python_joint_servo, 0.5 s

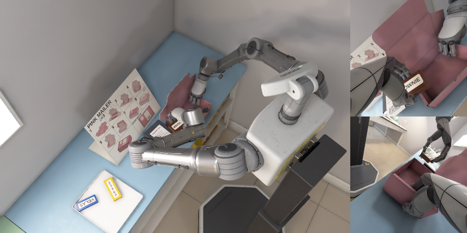R joints 65 32 -126 49 2 50 45, 600 -155 805, -2 7 -100, -31 95 7, 5, tips 16 37 134, 25 58 135, 6 57 135, -12 55 132. L joints 55 36 -98 114 12 -79 109, 529 54 905, 0 0 -100, -100 -1 0, 49, tips 13 -17 134, 25 -83 135, 7 -83 135, -12 -84 131. Torso joints 890. Base. Camera -158 733 2527, 38 -36 -85, -68 -74 1
right.servo_j([1.126, 0.550, -2.206, 0.852, 0.032, 0.873, 0.793])
right.gripper.move(0.005)
right.move_thumb(0.016, 0.037, 0.134)
right.move_index(0.025, 0.058, 0.135)
right.move_middle(0.006, 0.057, 0.135)
right.move_ring(-0.012, 0.055, 0.132)
left.servo_j([0.960, 0.637, -1.712, 1.991, 0.209, -1.385, 1.908])
left.gripper.move(0.049)
left.move_thumb(0.013, -0.017, 0.134)
left.move_index(0.025, -0.083, 0.135)
left.move_middle(0.007, -0.083, 0.135)
left.move_ring(-0.012, -0.084, 0.131)
torso.move(0.890)
base.move(0.000, 0.000, 0.000)

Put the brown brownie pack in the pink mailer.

right.servo_j([1.125, 0.548, -2.207, 0.850, 0.032, 0.873, 0.793])
right.gripper.move(0.000)
right.move_thumb(0.010, 0.057, 0.127)
right.move_index(0.023, 0.047, 0.131)
right.move_middle(0.006, 0.053, 0.132)
right.move_ring(-0.011, 0.052, 0.131)
left.servo_j([0.991, 0.310, -1.638, 1.691, 0.336, -1.519, 2.001])
left.gripper.move(0.034)
left.move_thumb(0.014, -0.044, 0.128)
left.move_index(0.024, -0.068, 0.132)
left.move_middle(0.006, -0.075, 0.133)
left.move_ring(-0.011, -0.080, 0.131)
torso.move(0.891)
